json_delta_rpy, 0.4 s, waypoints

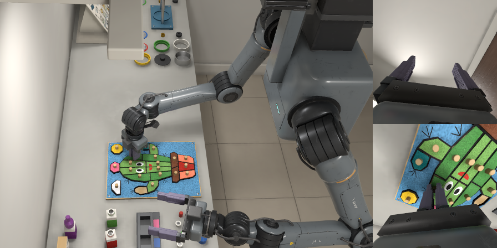R 487 -168 36, 0 0 -100, -65 76 0, 11. L 428 296 399, 97 -26 -3, 26 97 0, 94. Base. Camera 486 907 1470, -11 -65 -75, -99 8 8

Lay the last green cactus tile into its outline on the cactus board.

{"right": {"position": {"x": -0.1, "y": -0.2, "z": -7.6}, "grip": 0.00}}
